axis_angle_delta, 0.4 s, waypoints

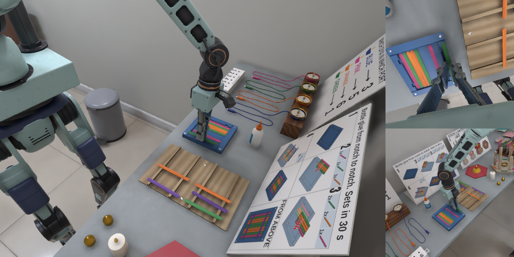R 462 342 51, 1 -10 -100, 12 -99 10, 10. Base. Camera 762 -125 606, -42 58 -69, 79 61 3

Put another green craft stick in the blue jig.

position: -0.4 4.7 -1.5; rotation: -0.86 -0.32 0.39 1.0; gripper: 0.8
base: 0.0 0.0 0.0
